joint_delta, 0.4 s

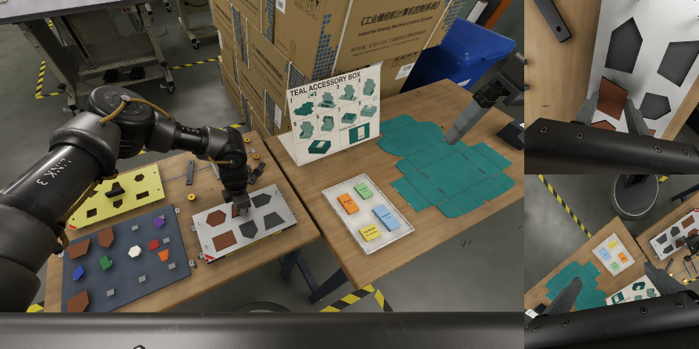R joints -14 141 27 128 -58 39 158, 383 -364 484, 0 0 -100, 0 100 0, 110. L joints 80 4 -124 80 -54 -4 -77, 495 76 36, 0 0 -100, -91 -42 0, 45. Torso joints 865. Base. Head 0 54. Camera 123 -2 743, 58 0 -81, 0 -100 0

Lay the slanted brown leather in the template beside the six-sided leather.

L498500500496501502495496 B500500500
